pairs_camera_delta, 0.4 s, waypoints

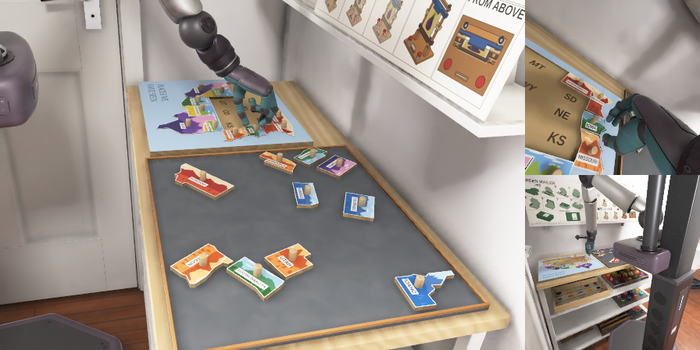R -19 -124 1141, 0 87 49, 99 -6 12, 20, tips 15 29 125, 23 64 125, 6 65 125, -10 41 64, -21 39 58. Base. Camera 511, 6 -87 -49

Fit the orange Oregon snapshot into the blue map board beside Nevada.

position x=-25 y=+81 z=-146 rotation rx=-0.2 ry=+6.5 rz=+3.6 grip=-1 thumb thumb_x=+0 thumb_y=+0 thumb_z=-1 index index_x=+0 index_y=+0 index_z=+0 middle middle_x=+0 middle_y=+0 middle_z=+0 ring ring_x=+0 ring_y=-1 ring_z=+2 little little_x=+0 little_y=+0 little_z=+1 | base forward=+0 left=+0 turn_left=+0.0
